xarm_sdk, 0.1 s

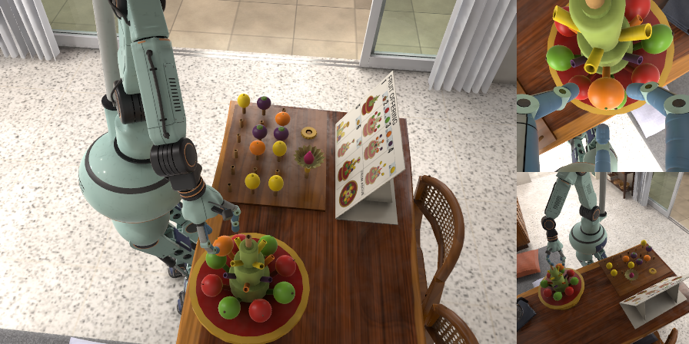R 80 -423 1043, 25 -24 -94, -97 -7 -24, 63, tips 0 -40 147, 34 20 146, -34 20 147. Base. Camera -29 -1016 1997, 21 60 -77, 95 -32 1
arm.set_servo_cartesian([79.5, -422.7, 1042.6, -165.4, -14.6, -89.6])
arm.set_gripper_position(380)
arm.move_thumb(0.0, -39.9, 146.7)
arm.move_index(34.2, 19.8, 146.4)
arm.move_middle(-34.5, 19.9, 146.9)
base.move(0.0, 0.0, 0.0)

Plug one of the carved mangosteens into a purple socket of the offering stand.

arm.set_servo_cartesian([100.5, -387.2, 1061.4, -168.4, -13.9, -86.3])
arm.set_gripper_position(381)
arm.move_index(34.0, 20.1, 146.4)
arm.move_middle(-34.1, 19.6, 146.1)
base.move(-0.1, 0.1, 0.0)
